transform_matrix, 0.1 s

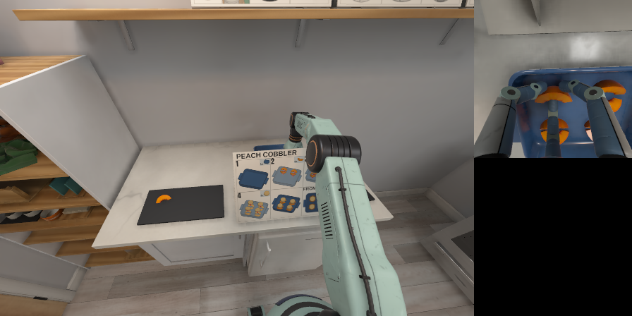R 626 -138 34, -14 0 -99, 51 86 -8, 24, tips 0 -19 147, 18 10 147, -17 10 147. Base. Camera 52 202 656, 72 -7 -69, -9 -100 0
matrix: -0.848 0.511 -0.142 0.626 0.517 0.856 -0.002 -0.138 0.121 -0.075 -0.990 0.034; gripper: 0.024; thumb: 0.000 -0.019 0.147; index: 0.018 0.010 0.147; middle: -0.017 0.010 0.147
base: 0.000 0.000 0.000

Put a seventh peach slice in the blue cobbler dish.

matrix: -0.848 0.511 -0.140 0.626 0.517 0.856 -0.002 -0.138 0.119 -0.074 -0.990 0.025; gripper: 0.009; thumb: 0.000 -0.017 0.145; index: 0.013 0.008 0.145; middle: -0.012 0.008 0.145
